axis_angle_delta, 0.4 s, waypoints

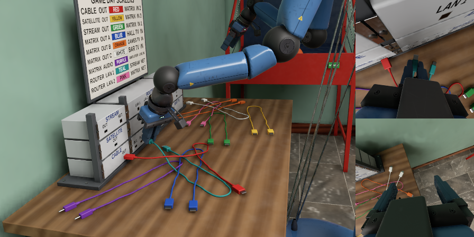R 483 -419 253, 57 -10 -82, -17 -99 0, 94. L 593 334 65, 42 -26 -87, -53 -85 0, 14. Base. Camera 168 1279 446, 31 -90 -30, -95 -31 -6

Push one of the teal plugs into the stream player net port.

right position: -0.1 0.0 0.0
left position: -2.1 5.2 6.9; rotation: -0.02 -0.06 1.00 24.6; gripper: 0.0
base: 0.0 0.0 0.0
